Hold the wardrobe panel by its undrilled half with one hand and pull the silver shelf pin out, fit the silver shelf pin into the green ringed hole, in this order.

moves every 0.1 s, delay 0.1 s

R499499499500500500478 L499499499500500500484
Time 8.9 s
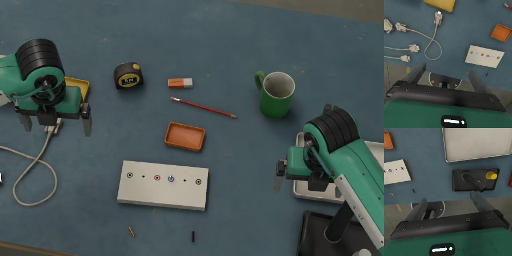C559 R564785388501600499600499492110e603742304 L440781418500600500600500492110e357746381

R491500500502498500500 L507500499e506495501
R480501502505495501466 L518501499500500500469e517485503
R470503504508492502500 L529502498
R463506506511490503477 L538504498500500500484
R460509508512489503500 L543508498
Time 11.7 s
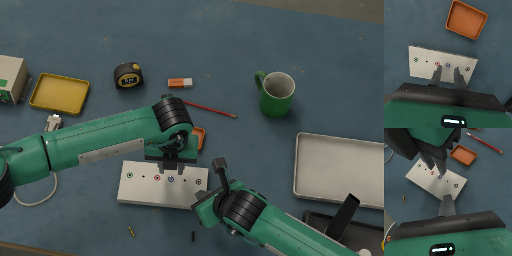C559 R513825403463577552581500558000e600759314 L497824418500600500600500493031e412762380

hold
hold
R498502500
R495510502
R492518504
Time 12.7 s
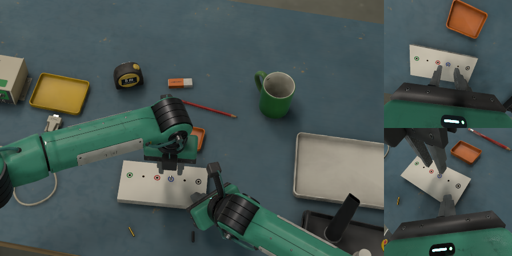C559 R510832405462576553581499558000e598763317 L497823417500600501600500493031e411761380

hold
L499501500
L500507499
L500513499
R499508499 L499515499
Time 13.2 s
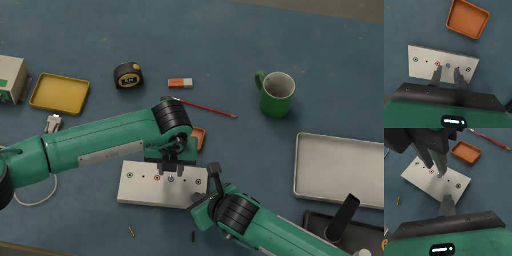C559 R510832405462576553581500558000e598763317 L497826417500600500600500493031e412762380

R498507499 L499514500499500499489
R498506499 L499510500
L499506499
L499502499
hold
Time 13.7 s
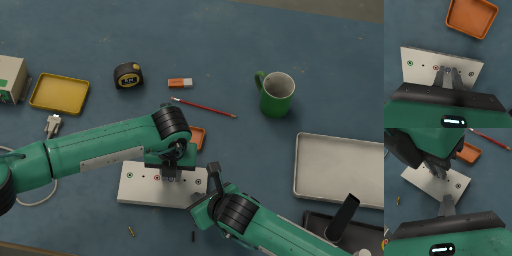C559 R510832405462576553581500558000e598763317 L497832417500600499600499493020e412766379

L499499500500500500480
hold
hold
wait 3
L499496500
L499493500
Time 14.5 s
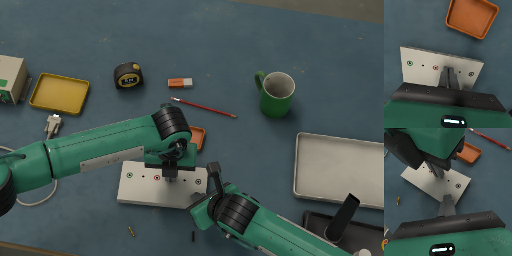C559 R510832405462576553581500558000e598763317 L497832417500600499600500493004e412766379

L499489500
L497486500
L489487501
L479489501
L469492503
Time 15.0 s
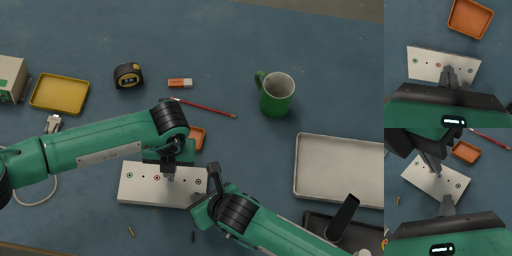C559 R510832405462576553581500558000e598763317 L495827417500600500600500493004e409763380

L462495504
L462498504
L468501504
L477504503
R499506499 L485505501
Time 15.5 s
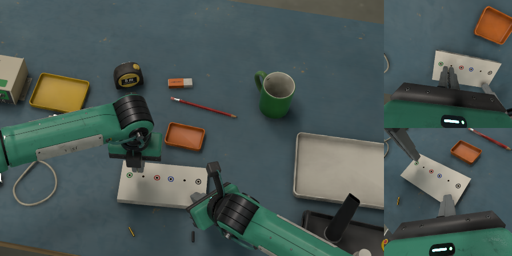C559 R510832405463576553581500558000e598763317 L477825419501600500600499493004e390762384

L493505500
L497505500
L500504500
L500503500
hold
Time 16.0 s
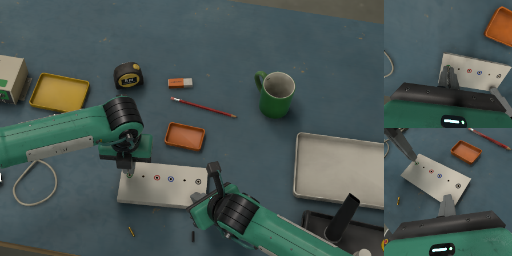C559 R510832405462576553581500558000e598763317 L473828420500600499600500493004e387764384

hold
L499500499
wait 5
L499500500
hold
hold
hold
L500500500
L499502499
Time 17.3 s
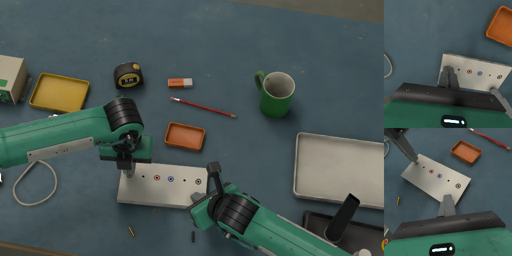C559 R510832405462576553581500558000e598763317 L473829420500600499600500493004e387764384

L499503499
L499503500
L499503500
L499503499
L499504500
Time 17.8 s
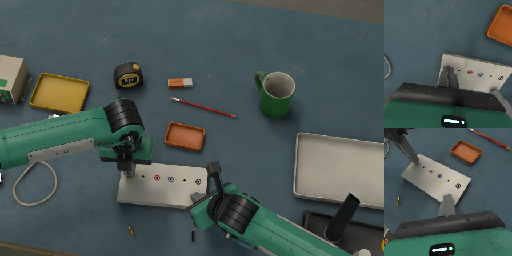C559 R510832405462576553581500558000e598763317 L473830420500600499600500493004e388765384

L499505500
L499505500
L499504500
L499503500
hold
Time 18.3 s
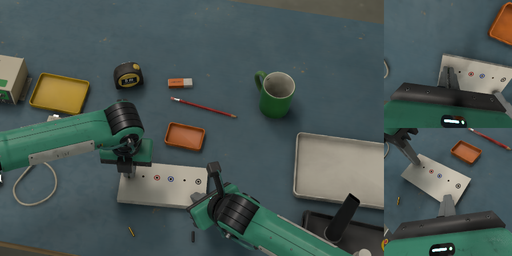C559 R510832405462576553581500558000e598763317 L473832419500600499600500493004e388766383

hold
L499500500
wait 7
L499499500500500500517
hold
hold
hold
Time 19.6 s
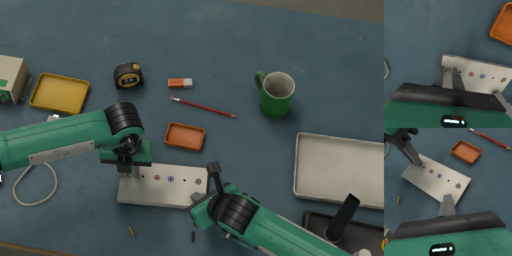C559 R510832405462576553581500558000e598763317 L473832420500600499600500493021e388766383

R499505499 L500498499500500500510
R499500499 L500490499
R499493498 L499481500501500500512
R502483495 L498472499
R505476491501500500540 L498467498500500500512
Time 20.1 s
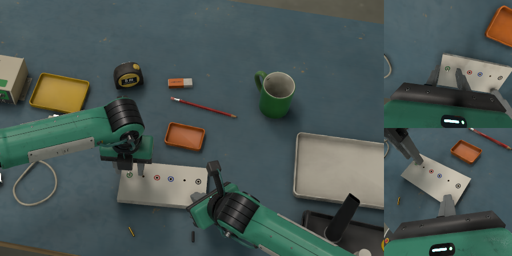C559 R510831405463577552581500558000e598762317 L473828420500600500600500493043e387764384

R510472486 L496465500
R514472483500500500540 L494466501500500500513
R515474483500500500530 L493470502
R512479484500500500532 L492476503500500500512
R509484487 L492483503
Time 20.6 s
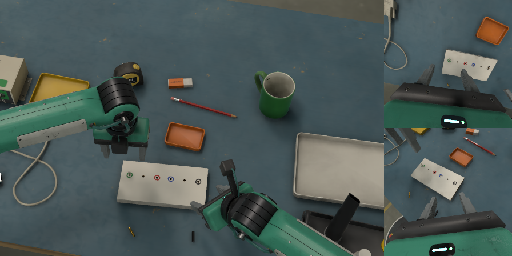C559 R517817398463576553581500558060e603756305 L471810421500600500600500493068e385754385

R506489491 L493489502
R503494496 L496494501
hold
hold
hold
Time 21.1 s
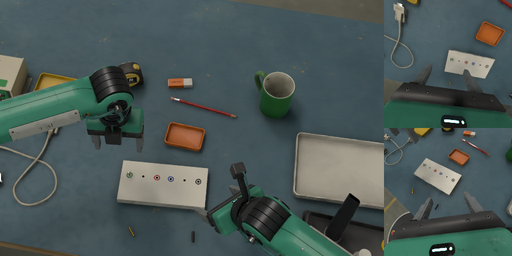C559 R520812394463576553581500558080e605754299 L469805422500600500600500493080e383751385

hold
hold
hold
hold
hold
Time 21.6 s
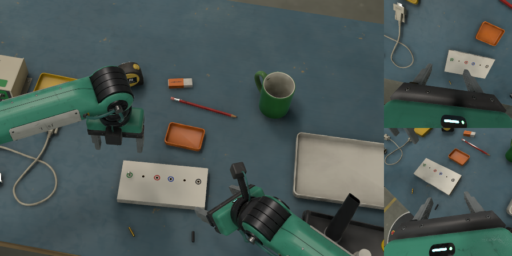C559 R520812394463576553581500558080e605754299 L469805422500600500600500493080e383752385

R499499499
hold
hold
hold
hold
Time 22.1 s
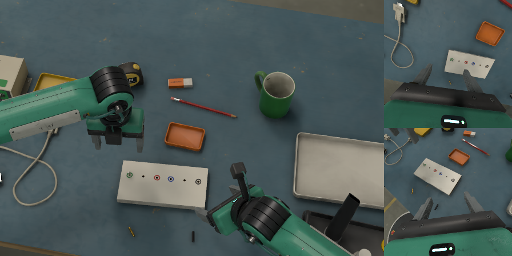C559 R520812394463576553581500558080e605754299 L469805422500600500600500493080e383752385

done
